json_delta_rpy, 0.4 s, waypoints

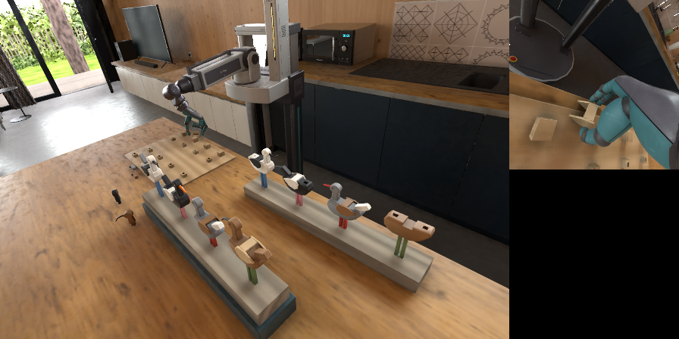R 520 53 952, 31 9 -95, -83 51 -22, 52, tips 15 14 122, 24 81 123, 7 82 123, -9 32 79, -19 32 70. Base. Camera 1262 1193 1541, -59 -60 -54, -65 75 -11

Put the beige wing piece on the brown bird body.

{"arm": {"position": {"x": 0.1, "y": 0.0, "z": 0.5}, "grip": 0.45, "thumb": {"thumb_x": 0.0, "thumb_y": 5.0, "thumb_z": 0.0}, "index": {"index_x": 0.0, "index_y": -3.3, "index_z": 0.6}, "middle": {"middle_x": 0.0, "middle_y": -7.6, "middle_z": 0.0}, "ring": {"ring_x": -0.3, "ring_y": -0.9, "ring_z": -1.0}, "little": {"little_x": 0.4, "little_y": -0.1, "little_z": 0.0}}, "base": {"forward": -0.1, "left": -0.2, "turn_left": 0.0}}
